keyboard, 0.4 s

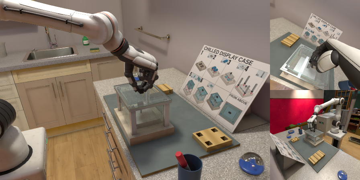R 2 330 744, -4 98 17, 94 -2 34, 11, tips 22 50 176, 34 82 178, 9 82 178, -15 60 80, -31 60 72. Base. Camera 1430, -2 42 91, 100 6 0

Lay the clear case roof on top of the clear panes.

> z2 thumb -4 -36 15 index 3 17 6 middle 1 19 8
